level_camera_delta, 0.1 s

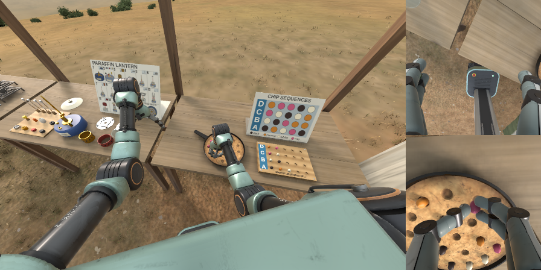R 84 734 408, 0 100 0, -98 0 18, 5, tips 0 -12 145, 12 10 146, -12 11 146. L -282 527 447, 0 100 0, 97 0 24, 126, tips 0 75 145, 12 -74 147, -12 -74 147. Base. Camera 793, 0 79 61, 100 0 0

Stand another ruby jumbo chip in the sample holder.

R529482498500500500495t500508497i500493498m500494498 L500500500500500500500 B500500500
